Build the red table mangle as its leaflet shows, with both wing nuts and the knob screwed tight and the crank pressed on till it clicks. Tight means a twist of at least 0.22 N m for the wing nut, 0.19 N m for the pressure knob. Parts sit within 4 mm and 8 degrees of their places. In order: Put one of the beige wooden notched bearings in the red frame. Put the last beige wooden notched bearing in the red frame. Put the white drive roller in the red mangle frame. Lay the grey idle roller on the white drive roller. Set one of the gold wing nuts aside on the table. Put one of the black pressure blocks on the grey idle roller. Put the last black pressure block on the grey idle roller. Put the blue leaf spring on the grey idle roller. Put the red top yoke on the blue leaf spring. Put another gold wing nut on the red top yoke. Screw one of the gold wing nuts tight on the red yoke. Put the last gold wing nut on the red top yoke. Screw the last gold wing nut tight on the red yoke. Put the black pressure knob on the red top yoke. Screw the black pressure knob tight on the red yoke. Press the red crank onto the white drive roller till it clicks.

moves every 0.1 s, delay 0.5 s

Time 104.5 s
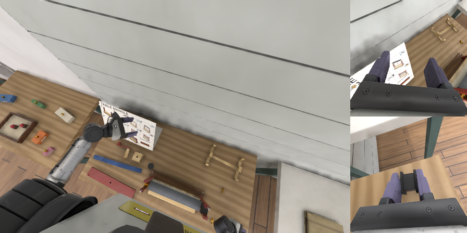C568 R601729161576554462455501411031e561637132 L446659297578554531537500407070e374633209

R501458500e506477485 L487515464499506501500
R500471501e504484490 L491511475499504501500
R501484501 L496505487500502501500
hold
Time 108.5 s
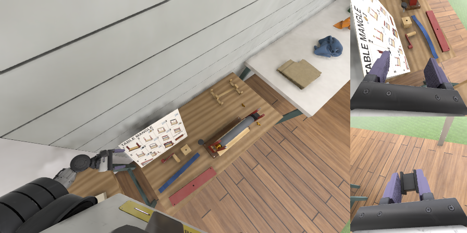C568 R601688160576553463456500410031e570613115 L433674260580558515519500402070e373614182

hold
hold
hold
hold
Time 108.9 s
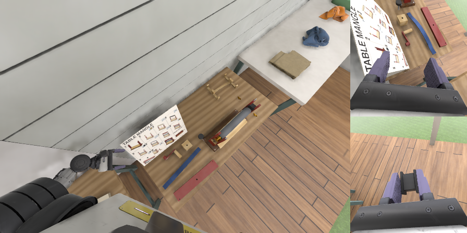C568 R601688160576553462456500410031e568613114 L433674260580558515519500402070e372614182

hold
hold
hold
R501499508500496500500
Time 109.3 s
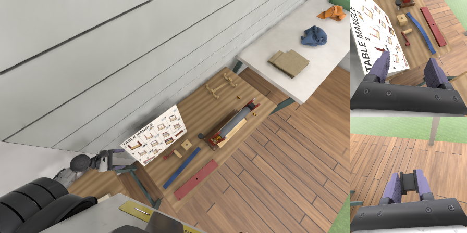C568 R601688161576553462455500410031e567614113 L434674260580558515519500402070e371614182

R502497517500491500500
R503496527500486500500e516501505
R504495532500482500500e521501507
R504495536500480500500e522501508
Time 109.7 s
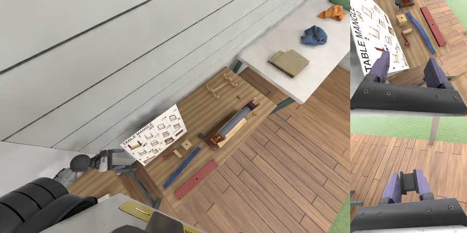C568 R601688160576553462456500410031e567614113 L434674260580558515519500402070e371614182

R503495535500480500500e521500508
R501495534500480500500e522499508
R500495534500480500500e522499508
R498495533500480500500e521498508
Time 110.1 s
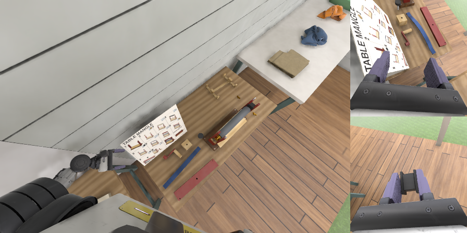C568 R602686169581553474469500405031e570614114 L434674260580558515519500402070e371614182

R497494532500480500500e521497508
R497494531500480500500
R498495531500480500500
R497495532500479500500
